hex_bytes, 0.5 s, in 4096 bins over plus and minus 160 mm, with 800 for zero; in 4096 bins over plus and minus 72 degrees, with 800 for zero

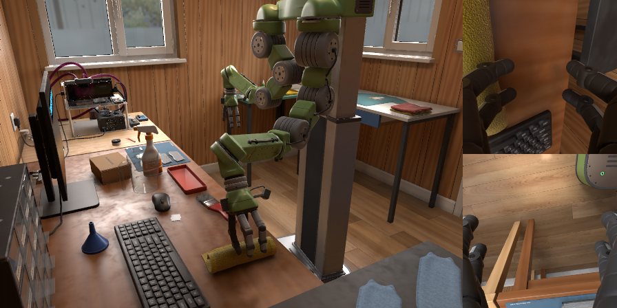R -12 482 1760, 0 100 0, 30 0 -95, 126, tips 18 -74 147, 18 74 147, -18 74 147, -18 -74 147. L 38 518 702, 20 86 -46, 35 -50 -79, 55, tips 18 35 146, 18 -35 146, -18 -35 146, -18 35 146. Base. Camera 597, -1 35 94, 100 2 0

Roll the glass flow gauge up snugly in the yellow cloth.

7FF8057FE8008008000008008008008008008008008008008008008008046897F0800800800923800800800800800800800800800800800800800800800
